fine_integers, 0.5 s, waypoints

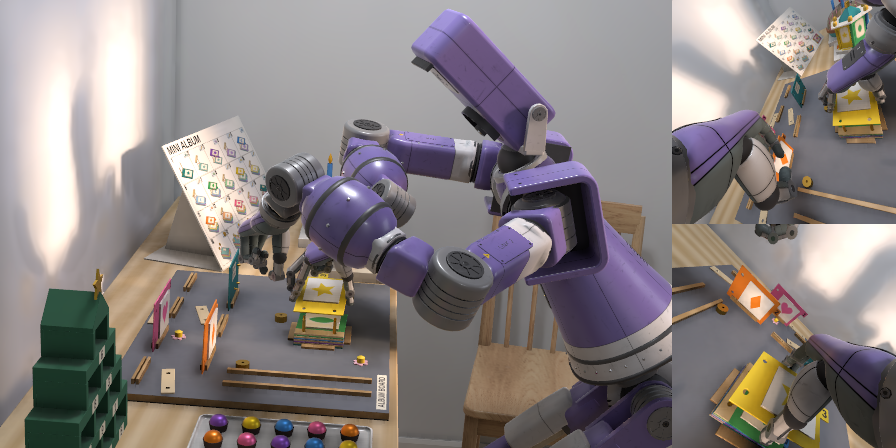R 450 72 94, 4 -18 -98, 100 0 4, 87, tips 15 -5 125, 23 98 127, 6 96 126, -10 43 56. L 534 252 184, -1 0 -100, -58 81 0, 7, tips 18 -31 107, 18 -63 108, 7 -43 74, -10 -40 66. Base. Camera 365 1854 763, 4 -96 -28, -100 -5 6
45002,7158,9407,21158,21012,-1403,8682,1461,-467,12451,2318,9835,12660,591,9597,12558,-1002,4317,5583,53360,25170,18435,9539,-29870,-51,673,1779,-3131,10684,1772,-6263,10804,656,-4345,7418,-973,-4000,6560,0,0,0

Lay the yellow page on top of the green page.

45013,6990,8395,20872,21623,-896,7189,1417,413,12581,2322,9762,12722,590,8938,12535,-999,4228,5577,53376,25161,18402,9530,-29846,-12,658,1774,-3144,10682,1760,-6278,10740,654,-4355,7440,-976,-4029,6526,-5,-7,1
